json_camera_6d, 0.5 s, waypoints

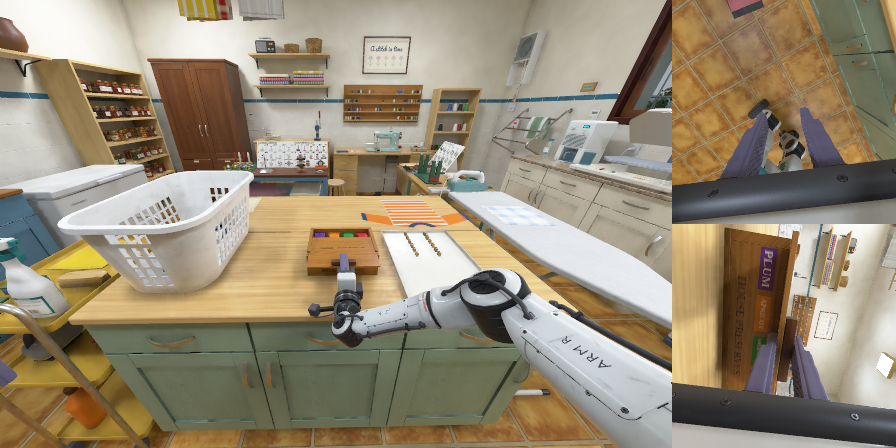R 25 120 738, -1 -46 89, 0 -89 -46, 19. L -353 162 204, 0 89 46, 33 -43 84, 44. Base. Head -13 27. Camera 535, 0 -89 -46
{"right": {"position": [0.025, 0.120, 0.738], "rotation": [-1.000, 0.008, -0.009, -0.003, -0.889, -0.457], "gripper": 0.019}, "left": {"position": [-0.353, 0.162, 0.204], "rotation": [-0.944, -0.151, 0.294, 0.331, -0.435, 0.838], "gripper": 0.044}, "base": [0.000, 0.000, 0.000], "head": [-0.233, 0.477]}

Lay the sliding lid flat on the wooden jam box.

{"right": {"position": [0.025, 0.116, 0.742], "rotation": [-1.000, 0.008, -0.008, -0.003, -0.889, -0.458], "gripper": 0.034}, "left": {"position": [-0.353, 0.162, 0.204], "rotation": [-0.944, -0.151, 0.294, 0.331, -0.434, 0.838], "gripper": 0.044}, "base": [0.000, 0.000, 0.000], "head": [-0.232, 0.477]}
